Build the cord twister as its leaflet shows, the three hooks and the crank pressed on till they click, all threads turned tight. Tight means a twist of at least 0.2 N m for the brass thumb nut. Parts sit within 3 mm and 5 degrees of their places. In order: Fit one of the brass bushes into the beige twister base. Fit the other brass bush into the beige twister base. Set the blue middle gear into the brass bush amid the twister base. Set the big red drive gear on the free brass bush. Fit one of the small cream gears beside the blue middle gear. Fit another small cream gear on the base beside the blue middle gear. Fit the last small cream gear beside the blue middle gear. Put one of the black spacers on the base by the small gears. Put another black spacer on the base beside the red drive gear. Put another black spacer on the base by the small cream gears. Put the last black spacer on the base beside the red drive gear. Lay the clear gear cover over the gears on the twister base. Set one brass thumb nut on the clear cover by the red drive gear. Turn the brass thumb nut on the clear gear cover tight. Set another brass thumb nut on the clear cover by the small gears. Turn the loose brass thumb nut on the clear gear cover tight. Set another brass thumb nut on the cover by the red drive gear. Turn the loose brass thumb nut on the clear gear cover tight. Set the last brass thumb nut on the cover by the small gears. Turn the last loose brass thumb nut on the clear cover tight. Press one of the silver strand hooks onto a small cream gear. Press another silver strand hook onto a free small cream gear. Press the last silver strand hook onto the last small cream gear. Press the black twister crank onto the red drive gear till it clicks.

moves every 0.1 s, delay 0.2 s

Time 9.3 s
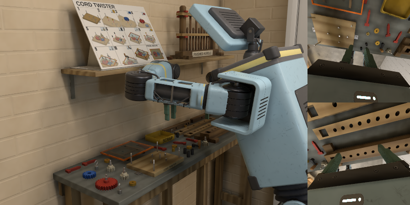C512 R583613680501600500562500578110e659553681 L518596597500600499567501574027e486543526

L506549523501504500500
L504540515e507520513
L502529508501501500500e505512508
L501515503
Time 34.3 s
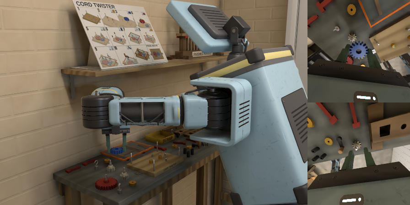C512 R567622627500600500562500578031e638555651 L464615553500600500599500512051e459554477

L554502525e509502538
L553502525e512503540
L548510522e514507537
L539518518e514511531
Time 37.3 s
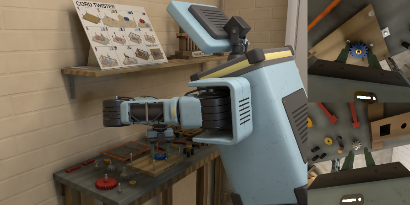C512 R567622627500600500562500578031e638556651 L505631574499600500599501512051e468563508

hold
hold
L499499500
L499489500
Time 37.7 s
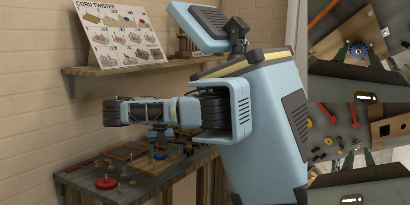C512 R567622627500600500562500578031e638556651 L505631574499600500599501512061e468563508

L498476499500499500500
L493469493500496500500e494480490
L485470484500493500470e490480480
L474479473500489500500e485486466
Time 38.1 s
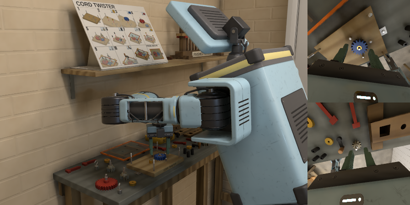C512 R567622627500600500562500578031e638555651 L504624573500600500599500513061e468561507

L465489464500486500500e483493454
L461495459500483500500e485497448
L459498458500482500500e489498446
L459501457499481500500e493499446
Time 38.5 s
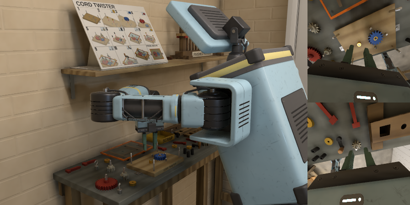C512 R567622627500600500562500578031e638555651 L492616560499600500595501531031e462554493

L459500458499480500500e497499447
L458501457500480500500e501499447
L458501457500481500500
L459503458499483500500
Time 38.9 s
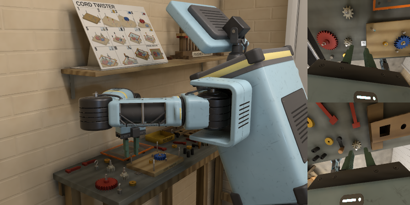C512 R567622627500600500562500578031e638555651 L474616540500600500581500558031e459554469

L462507460499486500500
L472513471500490500500
L483516483500494500500
L493511492
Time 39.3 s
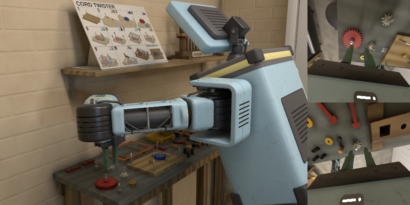C512 R567622627500600500562500578031e638556651 L457618522500600500565500576031e462555448

hold
hold
hold
hold
L500500501
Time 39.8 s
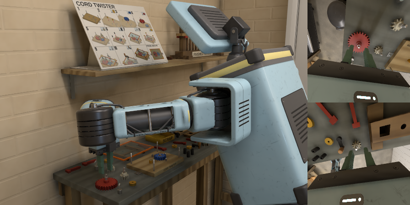C512 R567622627500600500562500578031e638555651 L454622519500600499563500578031e463556444

hold
L500500501
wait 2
L500513500e500502501
L500525500e500506502
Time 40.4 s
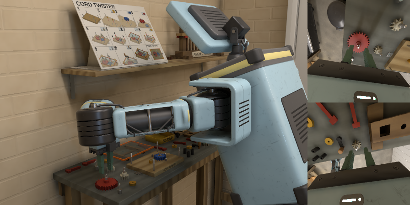C512 R567622627500600500562500578031e638556651 L454622519500600499563500578031e463556444

L500525499e500507502
L500519500
L500510500
hold
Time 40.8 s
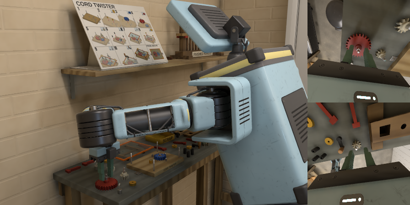C512 R567622627500600500562500578031e638555651 L454630519500600499563501578031e463558445

hold
L501500500500500500469
hold
L500500500
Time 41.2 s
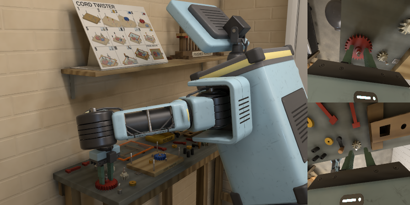C512 R567622627500600500562500578031e638555651 L454632519500600499563501578031e463559445

hold
hold
hold
L500488500
L501477501
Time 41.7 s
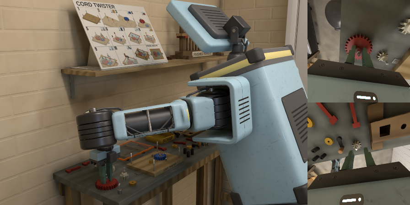C512 R567622627500600500562500578031e638555651 L454632519500600499563501578020e463559445

L504472504
L509472510
L519477519
L528482528e493492527
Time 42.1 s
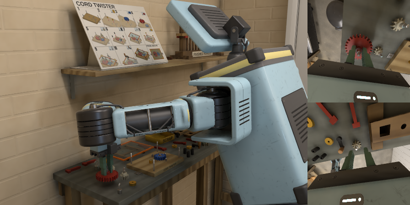C512 R567622627500600500562500578031e638555651 L456623520500600500563500578020e463557445

L535489535e492493537
L539494539e493497544
L541496540e496500548
L541496541e499499550
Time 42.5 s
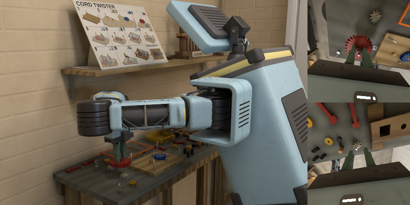C512 R567622627501600500562500578031e638555651 L468616534500600499563501578020e460554456

L540498541e502500551
L539501538e505502550
L534505532e507504543
L525511525
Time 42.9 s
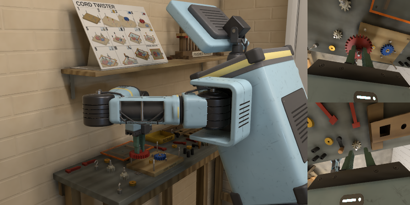C512 R567622627501600500562500578031e638555651 L486615552500600499563501578020e459554478

L513516514
L504517504
L500511500
hold
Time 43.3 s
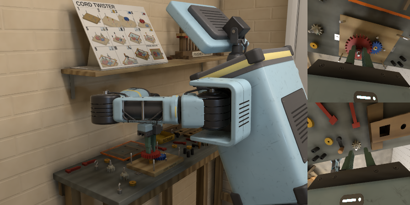C512 R567622627500600500562500578031e638555651 L495621561500600499563501578020e462557493

L500500500500501500500
hold
hold
L500503499
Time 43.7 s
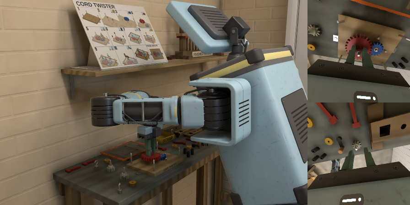C512 R567622627500600500562500578031e638555651 L495622561500600500563500577020e462558493

L500506498
L500507499
L500506500
hold
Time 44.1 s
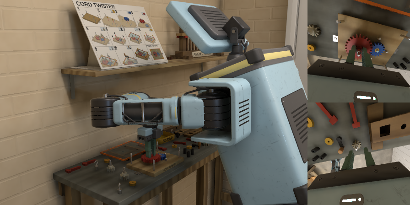C512 R567622627500600500562500578031e638556651 L495624561500600500563500577020e462559493

hold
hold
L500506500
L500512500
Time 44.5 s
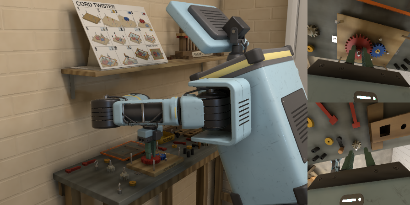C512 R567622627500600500562500578031e638556651 L495626561500600500563500577020e462560493

L500514500
L500514500
L500515500
hold
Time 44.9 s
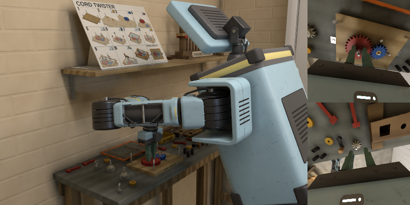C512 R567622627500600500562500578031e638555651 L495628561500600500563500577020e462561493

hold
hold
L500509500
L500503500500500500512
L500502500
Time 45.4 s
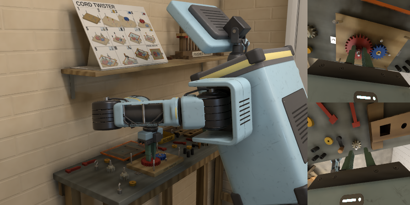C512 R567622627500600500562500578031e638556651 L495628561499600500563501577020e462562493

Le501497501
hold
L500500499
L500490499
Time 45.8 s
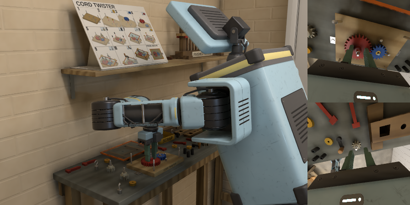C512 R567622627500600500562500578031e638555651 L495628561499600500563501577031e462561493

L499478499
L497473497
L493475493
L483483484
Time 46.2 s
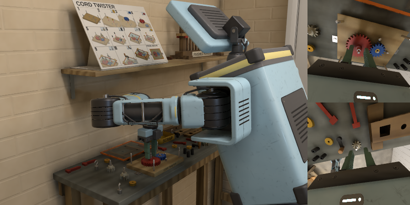C512 R567622627500600500562500578031e638555651 L495623561499600500563500577032e462559493

L473491474500499500500
L465497465e493495455
L462502461e496496452
L464507463
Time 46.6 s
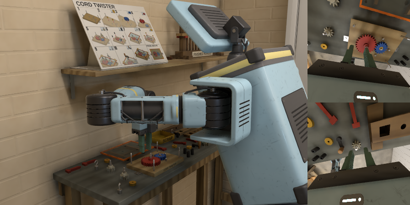C512 R567622627500600500562500578031e638555651 L488615554499600500563500578032e460555483

L469510468
L478515478
L488515488
L495510495
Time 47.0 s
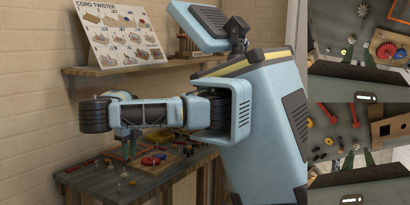C512 R567622627500600500562500578031e638555651 L473618538500600500563500578032e459555462

hold
hold
L500500500
L500502500
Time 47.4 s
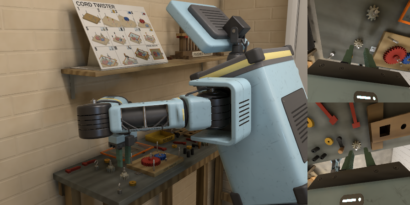C512 R567622627500600500562500578031e638555651 L470622534499600500563500578032e460557459

L500513500
L500524500
L500524500
L500518500
L500509500e500501502
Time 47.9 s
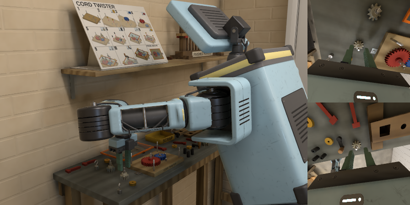C512 R567622627500600500562500578031e638555651 L469627534499600500563501578032e460559459

hold
hold
L500500500500500500469
hold
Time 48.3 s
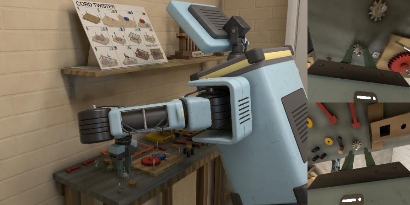C512 R567622627500600500562500578031e638555651 L469632534499600500563501578032e460561460

hold
hold
hold
hold
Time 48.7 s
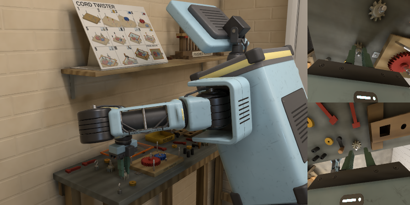C512 R567622627500600500562500578031e638555651 L469632534499600500563501578019e460561460

L500488500
L501475500
L504467503500501500500
L509466507499502500500
L517471513499503500500
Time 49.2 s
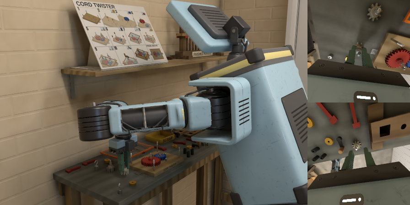C512 R567622627500600500562500578031e638555651 L470625534499600500563501578019e460559459

L526480519500504499500e498489525
L535489526500505499500e499492535
L542494531500506500500e501497545
L546498534500507500500e505499552
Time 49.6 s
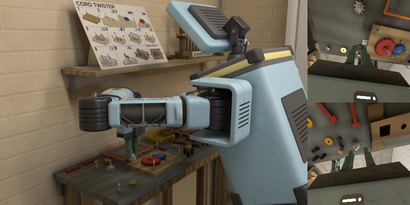C512 R567622627501600500562500578031e638555651 L479614541500600500567501575019e459553466

L547501535500508500500e508501553
L546503535501507500500e512503552
L543508531501506500500e515506548
L532515524500504499500e513509536
